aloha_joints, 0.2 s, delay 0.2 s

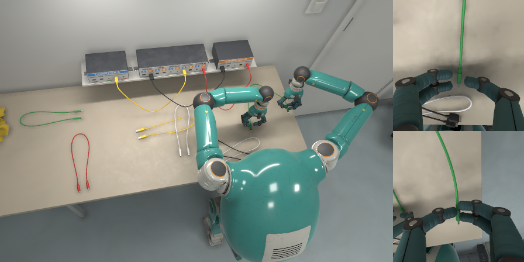R joints 108 85 -71 116 -74 95 -25, 430 -267 88, -16 -3 -99, -13 -99 5, 2, tips 0 -11 131, 12 7 131, -12 9 132. L joints 116 24 -77 92 -83 92 -8, 397 -80 17, -16 8 -98, -19 -98 -5, 19, tips 0 18 130, 12 -18 131, -12 -17 131. Torso joints 354. Base. Camera -224 472 1347, 42 -18 -89, -20 -97 10
[2.027, 0.423, -1.344, 1.597, -1.449, 1.601, -0.144, 0.15, 0.000, 0.018, 0.130, 0.012, -0.018, 0.131, -0.012, -0.017, 0.131, 1.883, 1.479, -1.231, 2.029, -1.290, 1.652, -0.439, 0.01, 0.000, -0.011, 0.131, 0.012, 0.007, 0.131, -0.012, 0.009, 0.132, 0.354, 0.000, 0.000, 0.000]

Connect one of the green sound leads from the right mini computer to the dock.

[2.001, 0.413, -1.365, 1.588, -1.477, 1.578, -0.151, 0.15, 0.000, 0.019, 0.130, 0.012, -0.018, 0.131, -0.012, -0.017, 0.130, 1.883, 1.479, -1.232, 2.028, -1.290, 1.650, -0.440, 0.00, 0.000, 0.014, 0.108, 0.012, -0.014, 0.115, -0.012, -0.015, 0.114, 0.354, 0.000, 0.000, 0.000]
